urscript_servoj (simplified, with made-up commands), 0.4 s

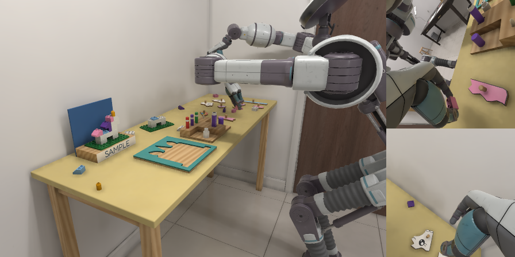R joints 145 65 -98 96 -97 65 -153, 827 -400 255, 0 0 -100, 99 11 0, 29, tips 22 24 154, 22 92 155, 9 55 93. L joints 124 3 -93 81 126 -105 -146, 579 -188 74, -22 -26 -94, 75 -66 0, 12, tips 21 -35 153, 23 -81 155, 9 -54 84. Torso joints 281. Base. Camera 91 1189 461, 46 -82 -34, -87 -49 -1
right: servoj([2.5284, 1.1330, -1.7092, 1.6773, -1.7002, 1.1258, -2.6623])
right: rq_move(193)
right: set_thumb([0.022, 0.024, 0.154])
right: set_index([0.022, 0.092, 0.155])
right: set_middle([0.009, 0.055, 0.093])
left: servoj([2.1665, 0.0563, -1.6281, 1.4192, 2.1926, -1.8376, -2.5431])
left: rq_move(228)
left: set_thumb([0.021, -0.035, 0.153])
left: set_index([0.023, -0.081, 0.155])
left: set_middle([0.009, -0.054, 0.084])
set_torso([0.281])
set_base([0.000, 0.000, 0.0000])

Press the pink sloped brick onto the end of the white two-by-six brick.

right: servoj([2.5278, 1.1322, -1.7100, 1.6774, -1.7011, 1.1259, -2.6617])
right: set_middle([0.009, 0.055, 0.092])
left: servoj([2.1884, 0.2764, -1.5825, 1.4986, 2.2807, -1.6233, -2.2154])
left: rq_move(255)
left: set_thumb([0.023, -0.047, 0.150])
left: set_index([0.025, -0.069, 0.151])
left: set_middle([0.009, -0.055, 0.080])
set_base([0.000, 0.000, 0.0003])
